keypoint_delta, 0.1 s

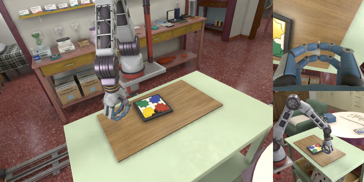R -140 495 527, -1 100 0, -72 -1 -69, 3, tips 18 -10 130, 18 9 130, -18 9 131, -18 -10 131. Base. Camera 557, -7 57 82, 99 12 0

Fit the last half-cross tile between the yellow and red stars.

R534499505494500502507500503t500506496i500490493m500490494r500511493
